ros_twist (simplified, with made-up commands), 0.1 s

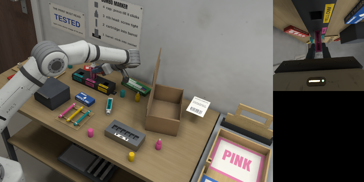R 642 -216 97, 17 80 -57, -98 21 0, 21. Base. Camera -328 -614 819, 77 15 -63, 26 -96 9

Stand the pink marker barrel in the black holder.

twist: {linear: {x: 0.006, y: 0.001, z: -0.066}, angular: {x: 0.00, y: 0.00, z: 0.00}}
gripper: {position: 0.000}
cmd_vel: {linear: {x: 0.000, y: 0.000}, angular: {z: 0.00}}
